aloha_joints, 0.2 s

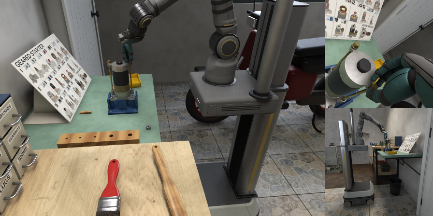R joints -2 6 13 113 -43 61 101, 453 2 1043, -1 1 -100, 45 -89 -1, 14, tips 13 26 104, 20 53 105, 5 53 106. Torso joints 578. Base. Camera 406 919 1379, -8 -84 -53, -100 10 0
[-0.041, 0.109, 0.229, 1.979, -0.759, 1.064, 1.757, 0.17, 0.013, 0.026, 0.104, 0.020, 0.053, 0.105, 0.005, 0.053, 0.106, 0.578, 0.000, 0.000, 0.000]

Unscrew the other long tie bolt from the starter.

[-0.098, 0.338, 0.197, 1.688, -0.639, 1.471, 2.191, 0.17, 0.013, 0.026, 0.104, 0.020, 0.052, 0.105, 0.005, 0.052, 0.105, 0.578, 0.000, 0.000, 0.000]
